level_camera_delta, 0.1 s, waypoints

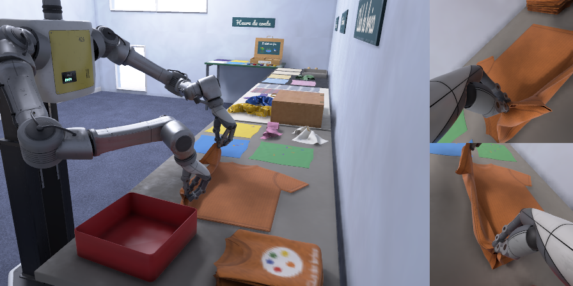R -72 519 998, -31 94 10, 85 23 47, 0, tips 18 49 134, 27 56 136, 5 52 135, -11 51 132. L 33 456 1308, -18 98 6, -85 -18 49, 0, tips 18 -45 135, 27 -55 136, 6 -54 136, -11 -51 132. Base. Camera 586, 1 33 94, 100 -3 0

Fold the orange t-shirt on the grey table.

R500500500t503530484i493480490m501491495r500500500 L499500500500500499500t505464482i492520491m499511494r500500500 B500499500
